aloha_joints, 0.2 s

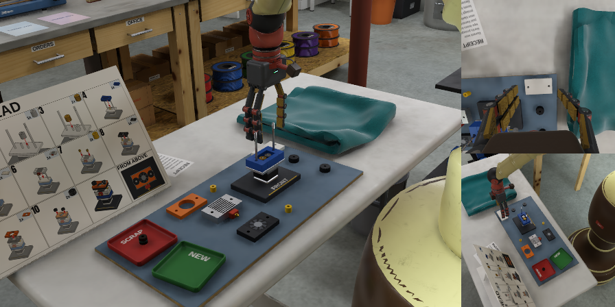R joints 36 50 24 59 1 48 -30, 628 -428 77, 0 1 -100, -12 -99 -1, 90. Torso joints 248. Camera 4 551 631, 53 -70 -47, -81 -58 -6
[0.627, 0.867, 0.418, 1.025, 0.015, 0.832, -0.520, 0.68, 0.248]

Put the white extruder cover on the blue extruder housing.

[0.627, 0.886, 0.426, 1.017, 0.013, 0.803, -0.520, 0.68, 0.248]
